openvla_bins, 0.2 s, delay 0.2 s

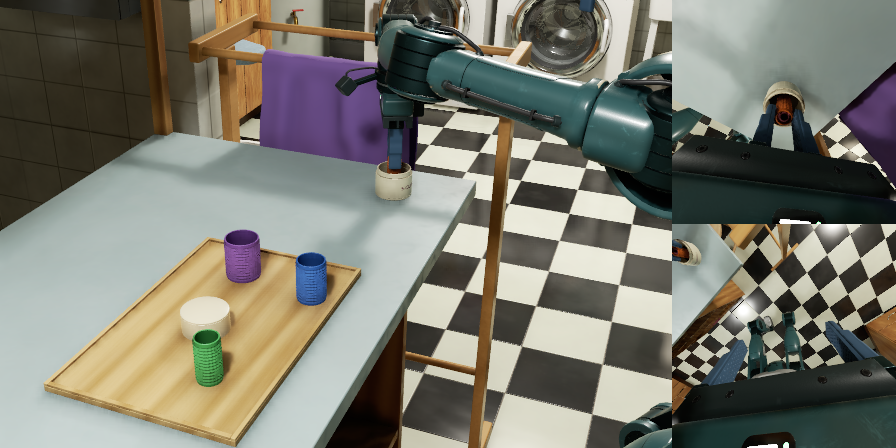R 426 -353 1326, 0 88 47, 75 -31 58, 110. L 98 -111 1426, 1 89 46, -1 -46 89, 24. Base. Camera 633, 0 -88 -47

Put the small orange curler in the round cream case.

128 128 128 128 128 128 255 128 128 128 128 128 128 32 128 128 128
